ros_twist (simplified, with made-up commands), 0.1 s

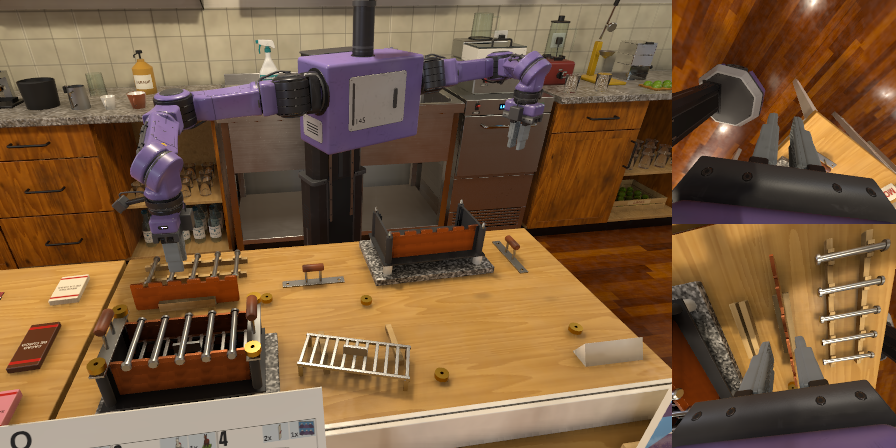R 302 -646 123, 0 0 -100, -91 41 0, 30. L 370 331 213, 0 0 -100, 100 6 0, 18. Base. Camera 1112 -771 636, -73 47 -49, 54 84 0

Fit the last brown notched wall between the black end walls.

right_twist: {linear: {x: -0.003, y: 0.005, z: -0.031}, angular: {x: 0.00, y: 0.00, z: 0.00}}
right_gripper: {position: 0.030}
left_twist: {linear: {x: 0.000, y: 0.000, z: 0.000}, angular: {x: 0.00, y: 0.00, z: 0.00}}
left_gripper: {position: 0.018}
cmd_vel: {linear: {x: 0.000, y: 0.000}, angular: {z: 0.00}}
